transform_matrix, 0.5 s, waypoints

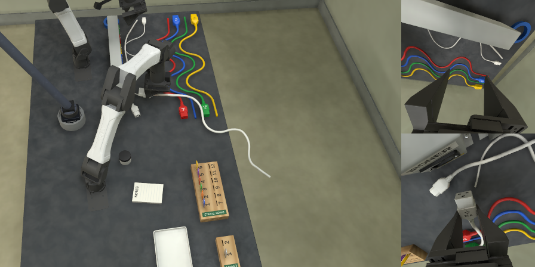R 309 42 60, 2 -4 -100, 27 96 -3, 33. L 279 342 199, 25 6 -97, 1 100 7, 75. Camera 172 -1007 1379, 19 52 -83, 97 -23 8
right matrix: -0.962 0.271 0.020 0.309 0.270 0.962 -0.041 0.042 -0.031 -0.034 -0.999 0.060; gripper: 0.033
left matrix: -0.967 0.007 0.253 0.279 0.023 0.998 0.062 0.342 -0.252 0.066 -0.965 0.199; gripper: 0.075

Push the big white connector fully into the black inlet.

right matrix: -0.961 0.276 0.023 0.303 0.275 0.961 -0.038 0.046 -0.032 -0.030 -0.999 0.061; gripper: 0.023
left matrix: -0.968 0.006 0.252 0.279 0.022 0.998 0.062 0.342 -0.251 0.066 -0.966 0.199
